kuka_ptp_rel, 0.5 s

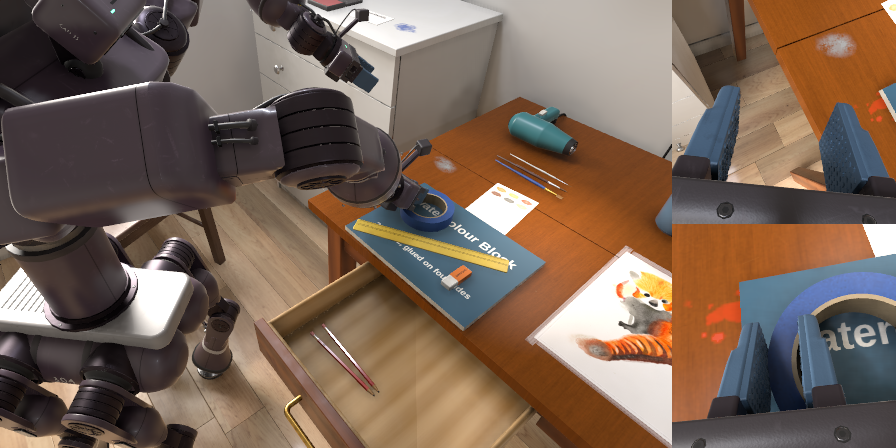R joints 132 16 -123 83 14 -31 -59, 734 218 147, 58 58 -58, 71 -71 -1, 21. L joints 82 123 -74 138 25 -43 -81, 607 449 297, 78 16 -60, 21 -98 1, 56. Torso joints 101. Camera 655 -547 752, -9 73 -68, 99 12 0

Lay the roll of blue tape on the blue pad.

R: GRIP(60.4)
